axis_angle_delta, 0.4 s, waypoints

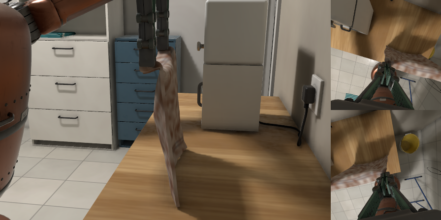R 567 -99 987, 1 0 -100, 5 -100 0, 3. L 554 137 987, 0 0 -100, 4 -100 0, 3. Camera 687 -682 1064, -15 95 -28, 99 15 0

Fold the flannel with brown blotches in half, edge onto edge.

right position: -1.0 -0.2 3.0; rotation: -0.02 1.00 0.06 0.3; gripper: 0.0
left position: -1.0 0.0 3.0; rotation: 0.63 0.77 0.01 0.4; gripper: 0.0
